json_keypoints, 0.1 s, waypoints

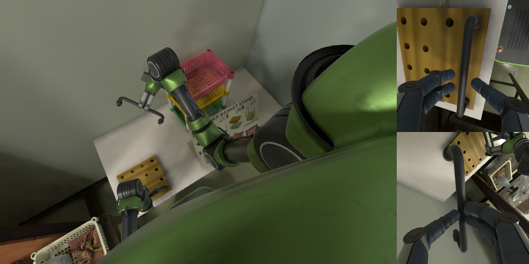R 534 -52 424, -3 61 -79, -79 47 40, 7, tips 0 -13 145, 12 11 146, -12 10 146. L 277 147 93, 27 0 -96, -96 0 -27, 24, tips 0 21 145, 12 -20 146, -12 -19 146. Base. Camera 83 -31 1029, 35 -22 -91, -52 -85 0
{"right": {"points": [538.1, -125.9, 519.2, 544.7, -58.7, 419.1, 523.4, -46.1, 429.7], "thumb": [0.0, -13.2, 144.6], "index": [11.5, 11.3, 145.9], "middle": [-11.5, 10.3, 146.4]}, "left": {"points": [244.3, 147.2, 208.1, 256.0, 147.2, 86.7, 298.2, 147.1, 98.7], "thumb": [0.0, 21.3, 145.2], "index": [11.5, -20.5, 146.1], "middle": [-11.5, -19.1, 146.2]}, "base": [0.0, 0.0, 0.000]}

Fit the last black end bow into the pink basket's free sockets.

{"right": {"points": [552.8, -155.0, 545.0, 560.7, -86.9, 446.0, 545.0, -77.0, 453.6], "thumb": [0.0, -9.5, 143.1], "index": [11.5, 8.9, 144.9], "middle": [-11.5, 5.0, 144.4]}, "left": {"points": [246.9, 147.3, 199.6, 261.0, 147.3, 78.8, 298.8, 147.0, 89.6], "thumb": [0.0, 18.3, 145.3], "index": [11.5, -17.6, 146.2], "middle": [-11.5, -16.5, 146.2]}, "base": [-0.5, -0.2, 0.000]}
